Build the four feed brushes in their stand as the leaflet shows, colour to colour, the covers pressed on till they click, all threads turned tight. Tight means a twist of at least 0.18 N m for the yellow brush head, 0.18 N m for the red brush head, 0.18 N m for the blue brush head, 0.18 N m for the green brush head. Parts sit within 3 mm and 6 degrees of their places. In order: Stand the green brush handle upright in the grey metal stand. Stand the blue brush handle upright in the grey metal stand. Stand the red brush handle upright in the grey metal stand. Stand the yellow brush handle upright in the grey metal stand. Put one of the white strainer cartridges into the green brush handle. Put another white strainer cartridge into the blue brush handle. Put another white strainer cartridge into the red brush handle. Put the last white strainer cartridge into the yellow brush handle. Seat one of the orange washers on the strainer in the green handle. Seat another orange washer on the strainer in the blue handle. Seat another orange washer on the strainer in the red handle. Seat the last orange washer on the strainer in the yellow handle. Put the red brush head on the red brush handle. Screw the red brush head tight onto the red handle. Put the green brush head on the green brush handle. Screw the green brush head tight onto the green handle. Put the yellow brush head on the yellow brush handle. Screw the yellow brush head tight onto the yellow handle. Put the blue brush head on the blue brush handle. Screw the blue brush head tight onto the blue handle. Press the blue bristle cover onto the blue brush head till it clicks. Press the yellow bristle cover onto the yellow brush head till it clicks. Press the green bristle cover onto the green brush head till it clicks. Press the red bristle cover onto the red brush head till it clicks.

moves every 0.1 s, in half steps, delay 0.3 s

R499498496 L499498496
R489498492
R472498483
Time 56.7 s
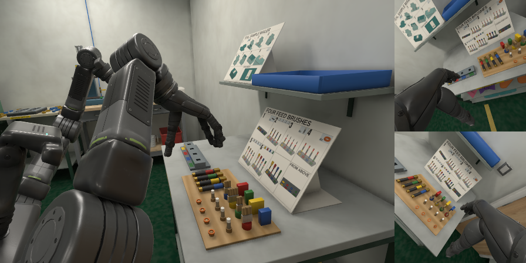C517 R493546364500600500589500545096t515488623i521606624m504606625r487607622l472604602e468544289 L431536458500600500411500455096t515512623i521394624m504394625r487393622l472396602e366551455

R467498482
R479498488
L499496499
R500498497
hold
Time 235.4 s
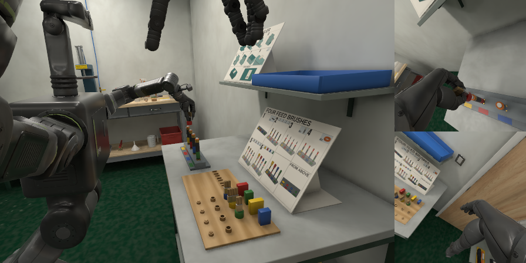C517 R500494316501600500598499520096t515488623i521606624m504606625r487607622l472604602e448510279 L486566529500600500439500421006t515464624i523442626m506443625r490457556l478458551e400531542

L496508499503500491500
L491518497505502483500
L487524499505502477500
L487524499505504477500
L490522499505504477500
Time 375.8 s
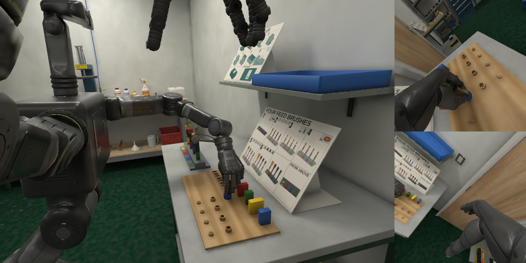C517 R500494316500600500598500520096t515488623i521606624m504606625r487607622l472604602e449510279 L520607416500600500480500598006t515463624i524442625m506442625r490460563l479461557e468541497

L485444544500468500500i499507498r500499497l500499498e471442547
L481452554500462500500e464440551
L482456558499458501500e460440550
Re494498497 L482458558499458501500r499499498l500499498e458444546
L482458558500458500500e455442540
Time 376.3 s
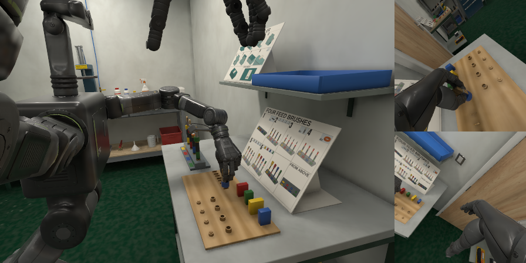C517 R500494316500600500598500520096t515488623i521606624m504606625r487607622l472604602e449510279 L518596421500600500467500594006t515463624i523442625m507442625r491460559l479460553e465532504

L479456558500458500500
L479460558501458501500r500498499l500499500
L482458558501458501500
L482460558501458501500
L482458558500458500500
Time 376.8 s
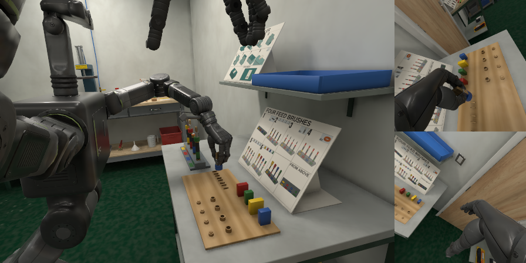C517 R500494316500600500598500520096t515488623i521606624m504606625r487607622l472604602e449510279 L514586435500600500436500577006t515463624i523442625m507442625r490458556l478459551e454518515

L481460560500458500500
L482458558500458500500
L482458558501458501500e456474519
L482458558501458501500e458472515
L482460558501458501500
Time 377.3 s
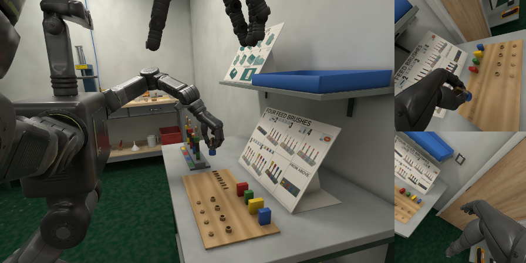C517 R500494316500600500598500520096t515488623i521606624m504606625r487607622l472604602e449510279 L510576449500600500413500550006t515463624i523442625m507442625r490457556l478458551e442511523

L482460558500458500500
L482460558500458500500
L482460558500458500500
L482462561501458501500
L482466561501458501500
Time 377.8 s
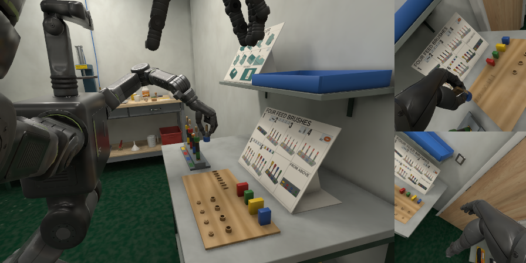C517 R500494316500600500598500520096t515488623i521606624m504606625r487607622l472604602e449510279 L505566462500600500401500516006t515463624i523442625m507442625r490457556l478458551e431506527

L482472561501458501500e469490509
L481476562501458501500e470490507
L479482564501460501500e470494507
L480486567500458500500e470500510
L480490567501458499500
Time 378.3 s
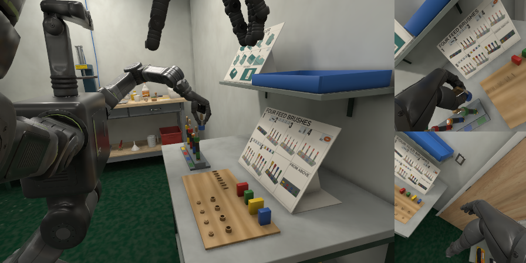C517 R500494316500600500598500520096t515488623i521606624m504606625r487607622l472604602e449510279 L501558477500600500402500480006t515463624i523442625m507442625r490457556l478458551e422504531

L481492568503458500500
L480498570501458501500
L480498570501458501500
L481508568500458500500
L481524565500460500500e483514509
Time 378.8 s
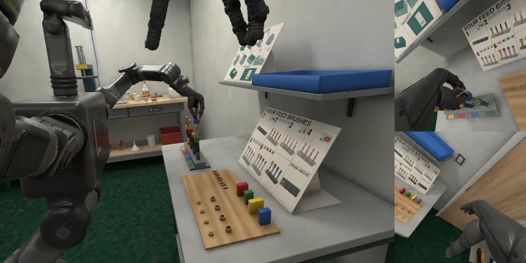C517 R500494316500600500598500520096t515488623i521606624m504606625r487607622l472604602e449510279 L496555493500600500415500448006t515463624i523442625m507442625r490457556l478458551e415504533

L485544550501470501500e492524511
L492556528501482501500e503534511
L497552511
L500530503
L500506500
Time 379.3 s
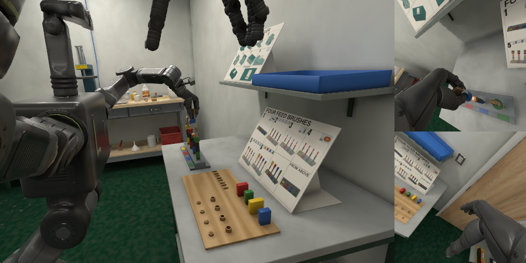C517 R500494316500600500598500520096t515488623i521606624m504606625r487607622l472604602e449510279 L491559508500600500437500423006t515463624i523442625m507442625r490457556l478458551e411509536

hold
hold
hold
hold
L501500501
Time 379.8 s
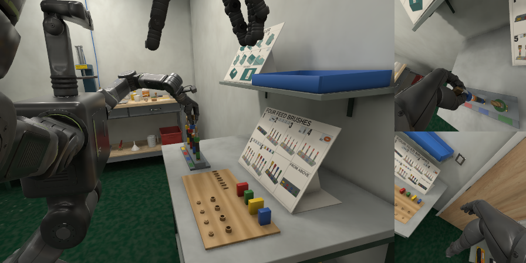C517 R500494316500600500598500520096t515488623i521606624m504606625r487607622l472604602e449510279 L491566509499600500439500421006t515463624i523442625m507442625r490457556l478458551e412513537

L503500500t501486496i499508497
hold
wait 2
L494508500501500490500
L490516499503498483500
L486524497504498479500
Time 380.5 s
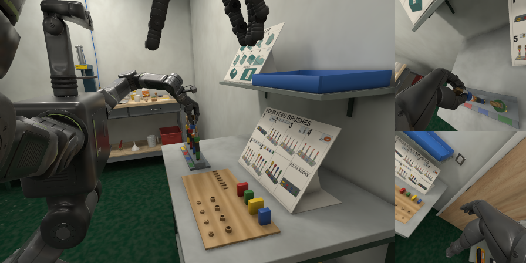C517 R500494316500600500598500520096t515488623i521606624m504606625r487607622l472604602e449510279 L491566509499600500439500421006t515464625i524443625m507442625r490457556l478458551e412513537

L487522499504498479500
L487524499504500479500
L489522500505498480500e480536512
L493518499503498486500
L497510500
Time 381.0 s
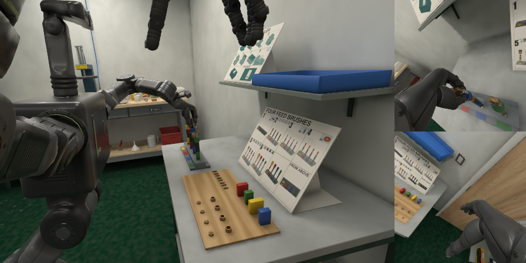C517 R500494316500600500598500520096t515488623i521606624m504606625r487607622l472604602e449510279 L489570509513599503441511420006t515464625i524443625m507442625r490457556l478458551e408517539

L503504500
L506502503500500503500
L510502504499500513500
L513500504495500523500
L514502503493500530500
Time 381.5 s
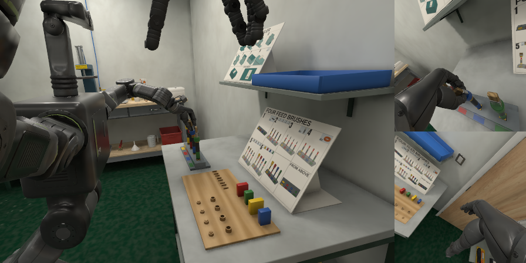C517 R500494316500600500598500520096t515488623i521606624m504606625r487607622l472604602e449510279 L488574509521598505442517420006t515464625i524443625m507442625r490457556l478458551e406522540

L513502501495502528500
L507504501497502520500
L501504501
Lt502485495
hold
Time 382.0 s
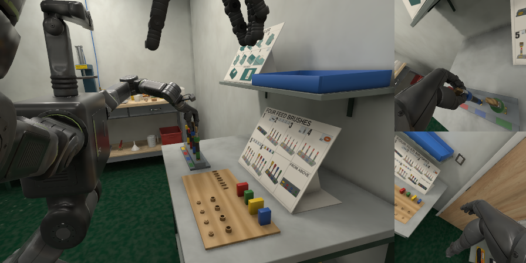C517 R500494316500600500598500520096t515488623i521606624m504606625r487607622l472604602e449510279 L491575509502600501440502420006t515464625i524443625m507442625r490457556l478458551e412518538

hold
L500500500
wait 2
L500500500500542500500
L500500500500586500500
L497500503499610499500e398550521
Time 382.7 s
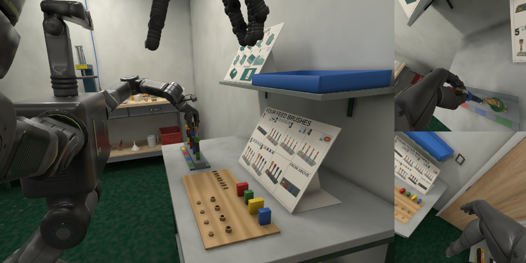C517 R500494316500600500598500520096t515488623i521606624m504606625r487607622l472604602e449510279 L491575509500600501440501420006t515464625i524443625m507442625r490457556l478458551e413518538

L497500503499610499500
L500500503499604499500
L501500501500598497500
L501500501500594497500
L501500501499592499500
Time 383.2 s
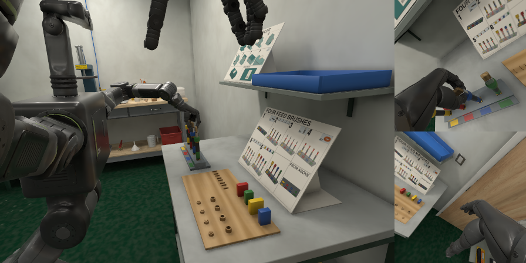C517 R500494316500600500598500520096t515488623i521606624m504606625r487607622l472604602e449510279 L490575509500600500402500479006t516464625i524442625m507443625r490457556l478458551e398526541

L503500503500592500500
L501500501500598500500
L501500501500602500500
L501500499499608499500
L501500499499612499500m499506498e592476483
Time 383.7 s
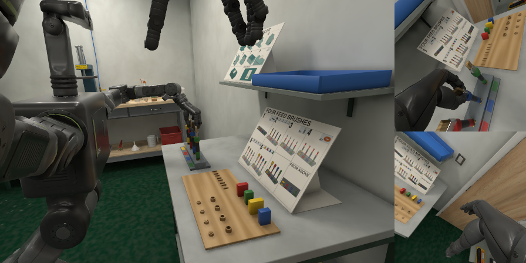C517 R500494316500600500598500520096t515488623i521606624m504606625r487607622l472604602e449510279 L490575510500600500416500554006t516464625i524442625m507443625r490457556l478458551e395529541

L501500499500616500500
L500500500500616500500
L500500500500616500500e607484462
L500500500500618500500
L500500500503616500500
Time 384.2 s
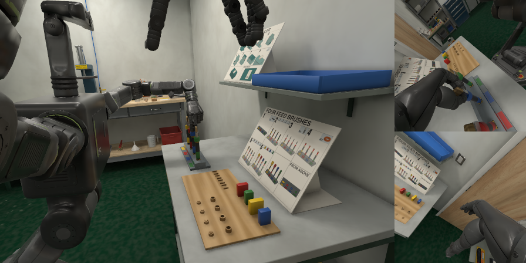C517 R500494316500600500598500520096t515488623i521606624m504606625r487607622l472604602e449510279 L491575509500600499492501600006t516464625i524442625m506443626r490457556l478458551e414524539

L499500499503616500500t500486495e576492457
L499500501503588500500t500493498i499504499m500503499
L499500501501548501500t500501500i500499500m500499500
hold
L497500503t500501500i500499500m500498500
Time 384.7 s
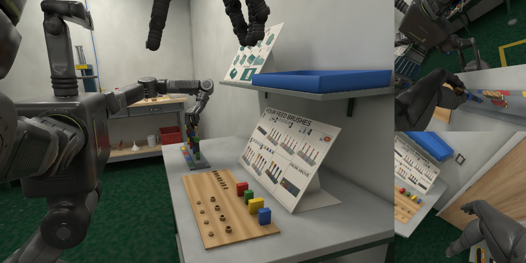C517 R500494316500600500598500520096t515488623i521606624m504606625r487607622l472604602e449510279 L491575509500600498578501563006t516464625i524442625m506443626r490457556l478458551e436522530

Lt500502500i500498500m500498500
Lt500503500i500497500m500496500
Lt499509500i500491500m500491500r500501502l500500502
Lt499511500i500489500m500489500r500502506l501502505
Li500493500r500502504l501504504
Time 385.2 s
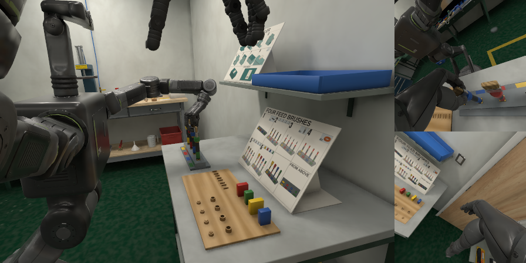C517 R500494316500600500598500520096t515488623i521606624m504606625r487607622l472604602e449510279 L491575509499600499585501553012t516467625i524439626m506441626r490457556l478458551e440522528

Lt500504500r500503504l501502504
Lr500502504l500500503
Ll500499503
Ll500500502
Lr500499502
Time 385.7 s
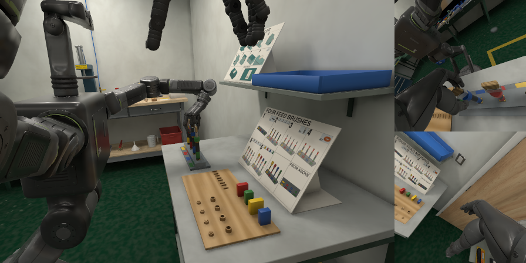C517 R500494316500600500598500520096t515488623i521606624m504606625r487607622l472604602e449510279 L491575509499600499585501553034t515478625i524429626m506429626r490460562l479461556e440521528

L499504501
L499514501501500499500
L499524501
L497526500
L500520500501472499500
L500510500501430499500e466504523
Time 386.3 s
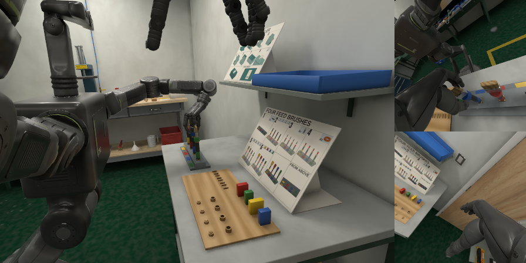C517 R500494316500600500598500520096t515488623i521606624m504606625r487607622l472604602e449510279 L491577509500600499585501553034t515478625i524429626m506429626r490460566l478461559e440522528

L499500501500396500500e437502536
L496496501499384499500
L496496501499380499500
L497498500499378499500e393510544
L497498500499380499500
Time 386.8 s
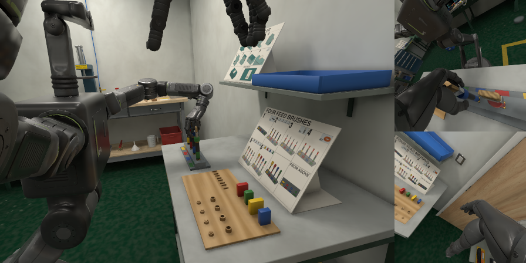C517 R500494316500600500598500520096t515488623i521606624m504606625r487607622l472604602e449510279 L491581509500600501559499581034t515478625i524429626m506429626r490460566l478461559e434524531

L499496499499380499500
L499498499499386499500
L500496500499392499500
L500498500500400497500
L501498499500404497500
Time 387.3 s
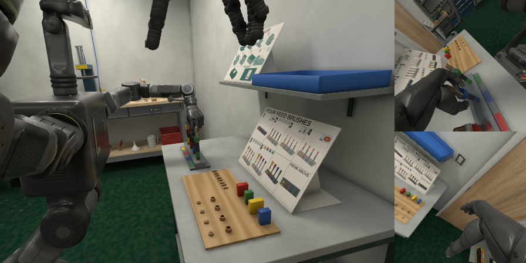C517 R500494316500600500598500520096t515488623i521606624m504606625r487607622l472604602e449510279 L490581510499600501464499593034t515478625i524429626m506429626r490460566l478461559e409527540

L500498497499410499500
L501498499499410499500
L500498500500410500500
L503498500500406500500
L503500500500402500500
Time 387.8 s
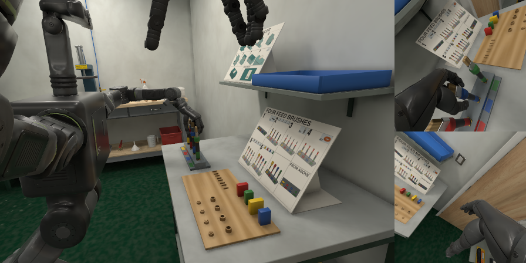C517 R500494316500600500598500520096t515488623i521606624m504606625r487607622l472604602e449510279 L490581509500600500406500534034t515478625i524429626m506429626r490460566l478461559e394531542

L503500500500394500500
L501500501501386501500
L501498501501382501500e613460476
L501500501501380501500e623452463
L501498501501380501500
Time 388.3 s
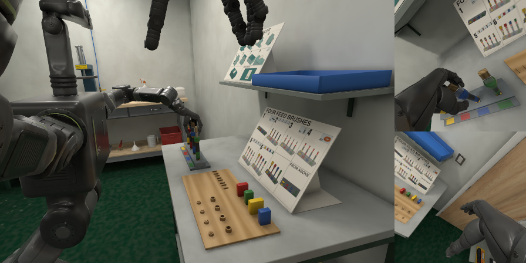C517 R500494316500600500598500520096t515488623i521606624m504606625r487607622l472604602e449510279 L490581509500600499410500457034t515478625i524429626m506429626r490460566l478461559e401529541

L500498500500378503500e611472452
L499500499500380503500e594464449
L497500500500380503500e584452443
L499498501500382503500t500496500i500502500m500503500e566454447
L500494500500402503500t500493500i500506500m500506500
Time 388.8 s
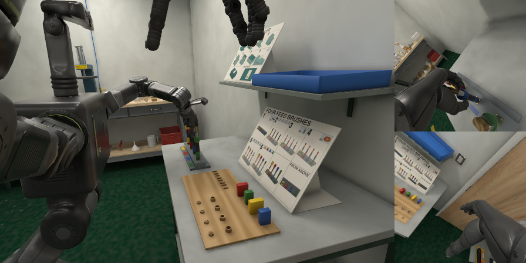C517 R500494316500600500598500520096t515488623i521606624m504606625r487607622l472604602e449510279 L491581509501600500488500401034t515478625i524429626m506429626r490460566l478461559e427520534

L500498500500434503500t500493500m500506500
L497500500499466501500t500493499i500506499m500506499e511498491
Lt500497499i500502500m500502499
Lt501491497i499503499m500504498r500500499
Lt501486496i499505498m500507497r500500497l501500497
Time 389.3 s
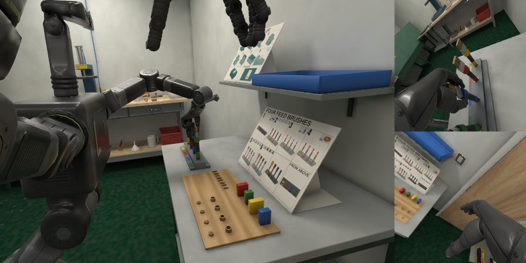C517 R500494316500600500598500520096t515488623i521606624m504606625r487607622l472604602e449510279 L491581509500600500567500425025t515473625i524433626m506433626r490460566l478461559e442513524

Lt502483495i499507498m499508497
Lt501488497i499505499m499506498r500500497
L499498501t501489497r500500497l501499498
Ll501499498
Lr500500497l500500498
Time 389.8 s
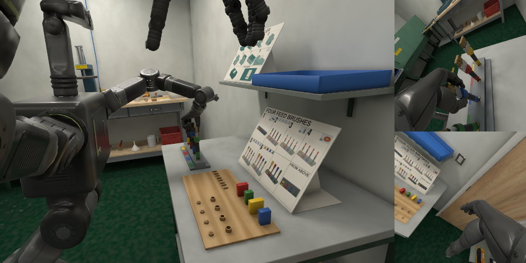C517 R500494316500600500598500520096t515488623i521606624m504606625r487607622l472604602e449510279 L491581509500600500571500429022t515471624i524435625m506434626r490460563l479461556e442513523

L497498503l500500498
Lr500499497l500500498
hold
Ll500499498
Lr499499499
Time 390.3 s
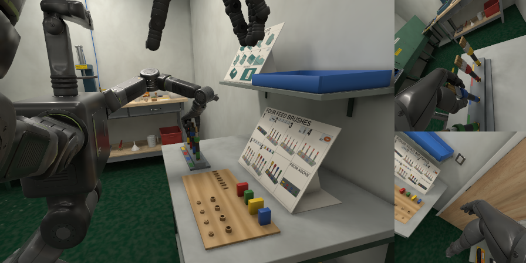C517 R500494316500600500598500520096t515488623i521606624m504606625r487607622l472604602e449510279 L491581509500600500571500429022t515471624i524435625m506434626r490460559l479460553e442513523

hold
L499498501500504500500t501486496i499507498m500508497r500499499l500499500
L497498500500518500500r500499499
L497498500500542500500
L497498500500576500500r500499499
L499498501500602500500
L499498501500614500500t500485496i499508498m500508497e433492538
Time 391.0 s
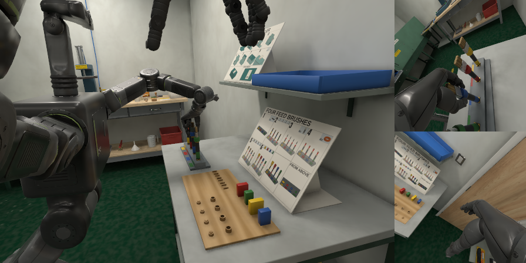C517 R500494316500600500598500520096t515488623i521606624m504606625r487607622l472604602e449510279 L491581509500600500568500427022t515471624i524435625m506434625r490458556l478458551e441513524

L499498501500616500500t499482495i499509498m500509497
L497498500500616500500t500481494i499509497m500510496
L497498500499618499500t500479493i498510497
L499498501499616499500i498509497
L499498501499614499500
